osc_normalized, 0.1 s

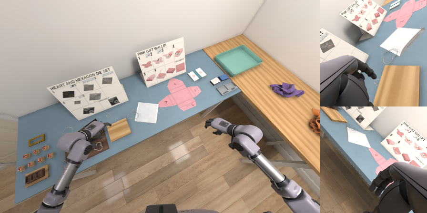R 350 -341 134, 0 0 -100, 77 64 0, 40, tips 15 19 124, 23 74 126, 5 75 125, -13 75 122, -34 75 110. L 379 351 120, 0 0 -100, -93 37 0, 47, tips 15 -5 123, 25 -91 127, 5 -43 74, -11 -40 66, -27 -38 60. Base. Head -3 66. Camera 219 -3 831, 41 -2 -91, -5 -100 0

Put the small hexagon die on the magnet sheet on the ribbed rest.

[0.000, 0.000, 0.000, 0.000, 0.000, 0.000, 0.16, 0.000, 0.000, 0.000, 0.000, 0.000, 0.000, 0.000, 0.000, 0.000, 0.000, 0.000, 0.000, 0.000, 0.000, 0.000, 0.073, 0.024, -0.033, -0.004, -0.001, 0.196, 0.22, -0.001, -0.019, -0.031, -0.002, 0.023, -0.011, 0.000, 0.000, 0.000, 0.000, 0.000, 0.000, 0.000, 0.000, 0.000, 0.000, 0.000, 0.000, 0.000, 0.000]
